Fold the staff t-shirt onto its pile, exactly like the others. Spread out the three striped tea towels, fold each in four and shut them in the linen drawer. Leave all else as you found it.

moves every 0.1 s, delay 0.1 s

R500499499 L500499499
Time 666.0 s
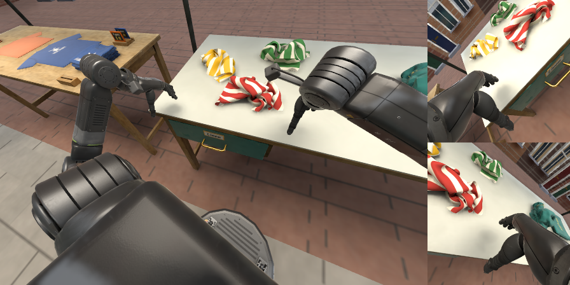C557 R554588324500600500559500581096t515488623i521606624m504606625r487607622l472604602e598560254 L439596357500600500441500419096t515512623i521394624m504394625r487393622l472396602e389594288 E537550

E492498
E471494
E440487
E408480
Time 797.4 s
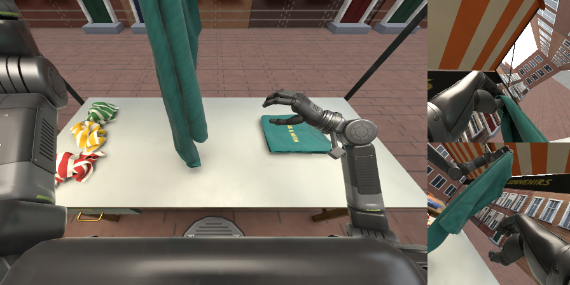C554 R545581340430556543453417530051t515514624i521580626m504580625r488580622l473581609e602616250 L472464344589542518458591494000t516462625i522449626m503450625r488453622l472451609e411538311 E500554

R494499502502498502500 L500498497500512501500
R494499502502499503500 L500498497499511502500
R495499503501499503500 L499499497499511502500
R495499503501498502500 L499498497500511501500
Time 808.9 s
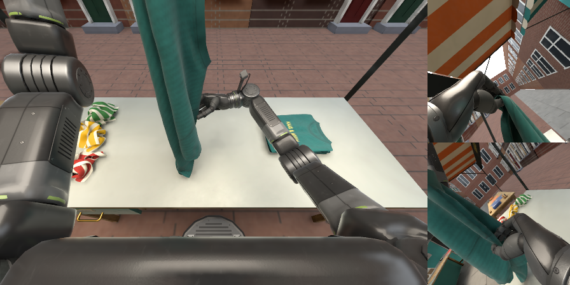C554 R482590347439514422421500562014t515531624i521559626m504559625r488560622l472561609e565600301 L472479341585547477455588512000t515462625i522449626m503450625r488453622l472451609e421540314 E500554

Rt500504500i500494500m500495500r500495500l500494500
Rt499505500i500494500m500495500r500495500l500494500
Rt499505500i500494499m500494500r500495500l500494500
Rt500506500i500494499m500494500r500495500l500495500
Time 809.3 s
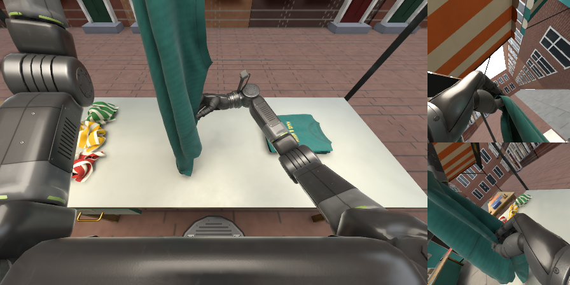C554 R482590347439514422421500562002t515535625i521552626m504552626r488553622l472553610e565600301 L472479341585547477455588512000t515462625i522449626m503450625r488453622l472451609e421540314 E500554

Rt500507499m500495499r500495500
hold
Rt501521493i498490496m501492496
Rt503532487i498484493m501489495
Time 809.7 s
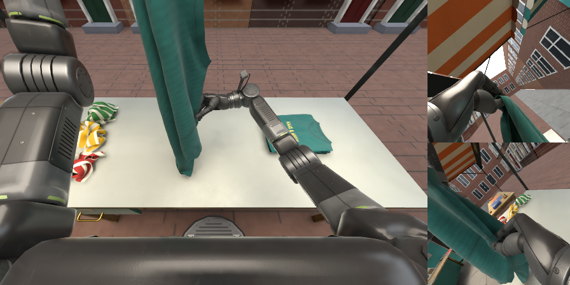C554 R482590347439514422421500562000t515535626i522550625m503550627r488547622l472549610e565600301 L472479341585547477455588512000t515462625i522449626m503450625r488453622l472451609e421540314 E500554

Rt504536483i498481491m501488493
hold
Rm503491495
hold
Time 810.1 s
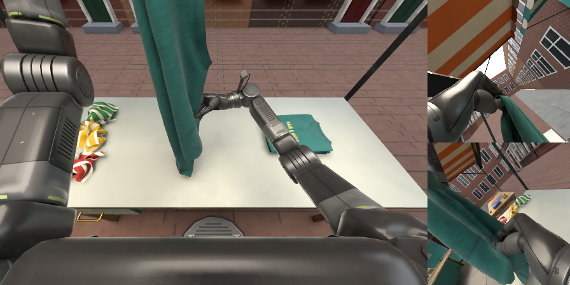C554 R482590347439514422421500561000t515538625i520550626m502546625r488547622l472549610e565600301 L472479341585547477455588512000t515462625i522449626m503450625r488453622l472451609e421540314 E500554

hold
hold
hold
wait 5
R507495501500505499500 L499500499500497500500
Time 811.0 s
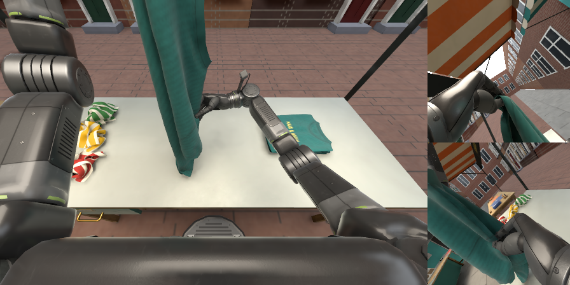C554 R482590347439514422421500561000t515538625i521550626m504547626r488547622l472549610e565600301 L472479341585547477455588512000t515462625i522449626m503450625r488453622l472451609e421540314 E500554

R514491503501509498500 L497502500500495501500
R521486504502513498500 L494503501500492501500
R524484505502515498500 L494504502500490501500
R526482506502517497500 L493504502500489501500
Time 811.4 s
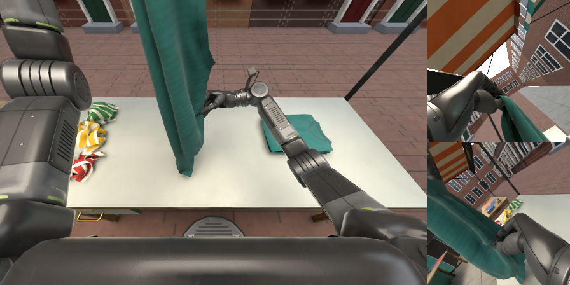C554 R488586349429517431431501572000t515538625i521550626m504547626r488547622l472549610e572601298 L470480343587547485453588508000t515462625i522449626m503450625r488453622l472451609e418542313 E500554

R526482506502517497500 L493504503500489501500
R525481505502517497500 L492504502501490501500
R524481504502517497500 L492504502500490501500
R523480503503517497500 L493503502500489501500
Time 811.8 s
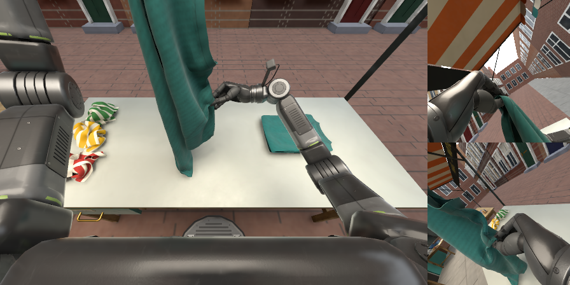C554 R499578353414523454453501588000t515538625i521550626m504547626r488547622l472549610e588601292 L467483345587549500451587500000t515462625i522449626m503450625r488453622l472451609e411547311 E500554

R523480502504516497500 L493503502500489501500
R522480501507513497500 L493503502500491501500
R521479500511510496500 L493502502500491502500
R521479501513509495500 L493502503500491502500
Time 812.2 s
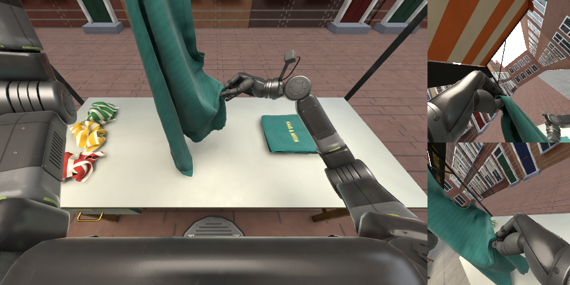C554 R507571355409530473470495595000t515538625i521550626m504547626r488547622l472549610e596598289 L464484347586550511450587494000t515462625i522449626m503450625r488453622l472451609e407549310 E500554

R522479501514510495500 L493503502500491501500
R522479501514510495500 L492503502499491501500
R521479500513509495500 L492502501499491502500
R521478500513509495500 L492502502500491502500
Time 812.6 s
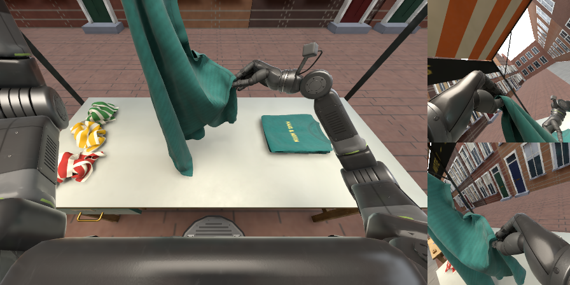C554 R516563356409540492482478596000t515538625i521550626m504547626r488547622l472549610e604595285 L461486349583552521450585486000t515462625i522449626m503450625r488453622l472451609e402551307 E500554

R521478500514510495500 L493502502500491501500
R520478500514510495500 L493502502500491501500
R519478500513509495500e514489493 L493502502499491502500
R519477499513509494500e512489494 L493502502499491502500
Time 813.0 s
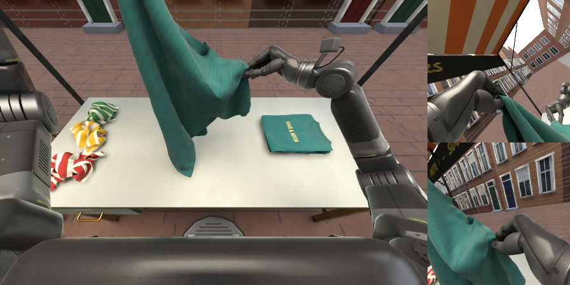C554 R524555358412546513493461592000t515538625i521550626m504547626r488547622l472549610e610591282 L457487351578554532450584479000t515462625i522449626m503450625r488453622l472451609e398552304 E500554

R518477498514510494500e509492494 L494501501500491501500
R517476498514510495500 L494501501500491501500
R515476498513509495500 L493500501500491502500e488497491
R515475498513509495500 L493499502499491502500
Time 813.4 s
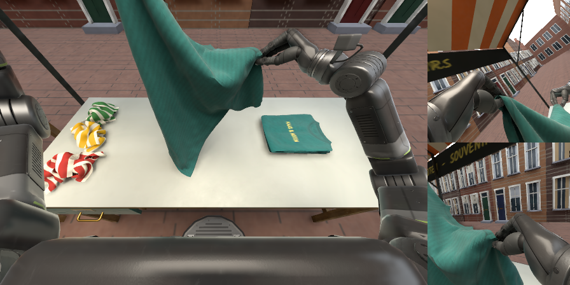C554 R533544359421548537502442581000t515538625i521550626m504547626r488547622l472549610e614587280 L454488353571556542452583472000t515462625i522449626m503450625r488453622l472451609e392552301 E500554

R514474497513509494500 L494499502499491501500
R512473497510507493500 L495499501500491500500
R512472498507504491500 L495499501501490500500
R512471498506503491500 L495499501500490500500
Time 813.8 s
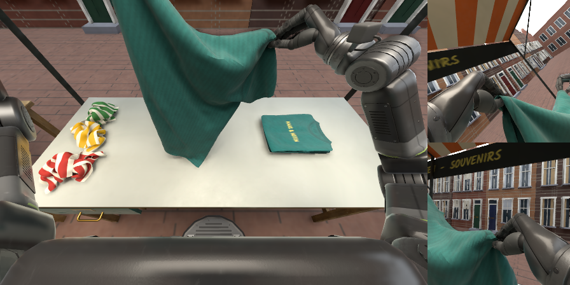C554 R538535359429549551504431572000t515538625i521550626m504547626r488547622l472549610e616584280 L452488354565557550455582466000t515462625i522449626m503450625r488453622l472451609e389551298 E500554

R512470498506503491500 L495498501500491500500
R511469498506503491500 L495498501500491501500
R510468498505503490500 L495498501500491501500
R510467498505503490500 L495497501500490500500
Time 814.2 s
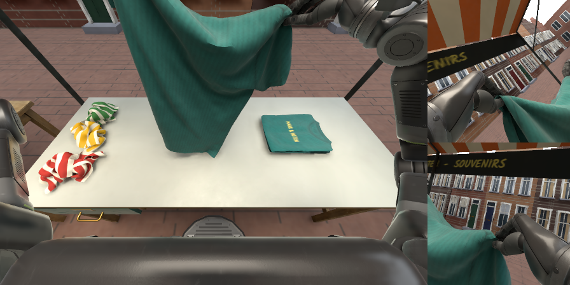C554 R543523359438554558497425566000t515538625i521550626m504547626r488547622l472549610e618574283 L449488356557557558459582460000t515462625i522449626m503450625r488453622l472451609e387550296 E500554

R510466498506503491500 L495497500500490500500
R509465498506503491500 L495497500500491500500
R508464497506503491500 L496497500500491500500
R508463497506503490500 L496497501500490500500
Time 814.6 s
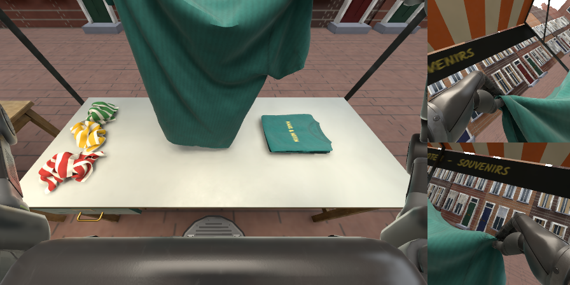C554 R548509359449557564489421561000t515538625i521550626m504547626r488547622l472549610e618564287 L447488357549558565465582454000t515462625i522449626m503450625r488453622l472451609e385549294 E500554

R508463498506504490500 L496496501500490500500
R507462498506504491500 L496496501500491500500
R506463497505503491500 L496496500500491500500
R504468497504502492500 L497496499501492500500
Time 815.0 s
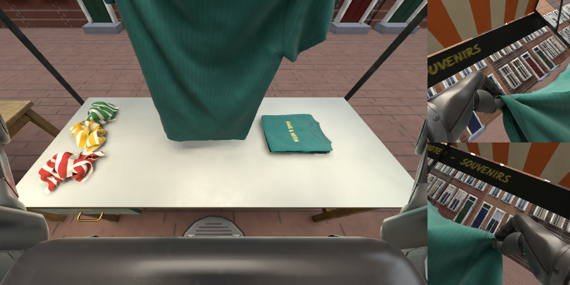C554 R551494359460557571481419555000t515538625i521550626m504547626r488547622l472549610e615553292 L445487358540558572472582450000t515462625i522449626m503450625r488453622l472451609e384547293 E500554

R503476498504502495500 L498497499500494500500
R501487499 L499498499500497500500
R501495498501500499500
hold
